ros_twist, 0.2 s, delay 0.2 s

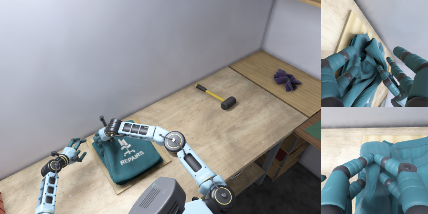R 737 -32 1016, 61 20 -77, 11 -98 -17, 0, tips 19 -7 132, 19 6 132, -19 13 131, -19 -12 131. L 732 90 1025, 55 -71 -44, 27 -34 90, 56, tips 18 36 131, 19 -36 131, -19 -36 131, -19 37 131. Base. Camera -152 128 2049, 61 -37 -71, -56 -83 -5

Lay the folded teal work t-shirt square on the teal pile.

right_twist: {linear: {x: 0.002, y: -0.002, z: -0.003}, angular: {x: 0.00, y: 0.00, z: 0.00}}
right_gripper: {position: 0.000}
right_thumb: {thumb_x: 0.000, thumb_y: 0.090, thumb_z: -0.058}
right_index: {index_x: 0.000, index_y: -0.129, index_z: -0.097}
right_middle: {middle_x: 0.000, middle_y: -0.137, middle_z: -0.085}
right_ring: {ring_x: 0.000, ring_y: 0.132, ring_z: -0.085}
left_twist: {linear: {x: 0.000, y: 0.000, z: 0.000}, angular: {x: 0.00, y: 0.00, z: 0.00}}
left_gripper: {position: 0.057}
left_thumb: {thumb_x: 0.000, thumb_y: 0.000, thumb_z: 0.000}
left_index: {index_x: 0.000, index_y: 0.000, index_z: 0.000}
left_middle: {middle_x: 0.000, middle_y: 0.000, middle_z: 0.000}
left_ring: {ring_x: 0.000, ring_y: 0.000, ring_z: 0.000}
cmd_vel: {linear: {x: 0.000, y: 0.000}, angular: {z: 0.00}}
